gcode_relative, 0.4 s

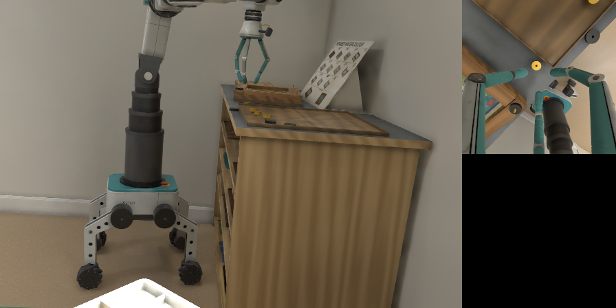R 334 -356 893, 0 1 -100, -100 0 0, 47, tips 0 -30 200, 25 15 200, -26 15 200. Base. Camera -105 -1950 1016, 24 94 -23, 97 -22 8

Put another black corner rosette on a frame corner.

G91 G1 X-4.7 Y-92.0 Z0.5 A0.0 B0.0 C0.0 S46.8
